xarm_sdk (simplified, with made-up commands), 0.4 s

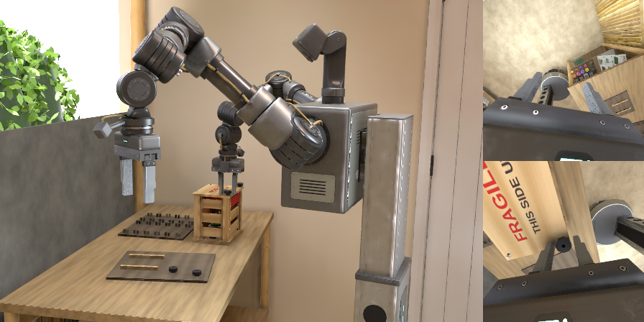R 500 -266 204, 0 0 -100, -99 -11 0, 38. L 279 611 382, -1 0 -100, 89 -46 -1, 80. Base. Camera -362 1524 618, 41 -90 -15, -91 -41 2
right.set_servo_cartesian([500.1, -265.7, 204.0, -180.0, -0.3, -83.4])
right.set_gripper_position(292)
left.set_servo_cartesian([279.3, 610.8, 382.4, -179.7, 0.2, 62.9])
left.set_gripper_position(617)
base.move(0.0, 0.0, 0.0)

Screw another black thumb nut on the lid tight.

right.set_servo_cartesian([500.6, -265.6, 204.2, -179.9, -0.3, -100.3])
right.set_gripper_position(0)
left.set_servo_cartesian([279.7, 610.6, 382.6, -179.7, 0.2, 62.9])
base.move(-0.2, 0.0, 0.0)
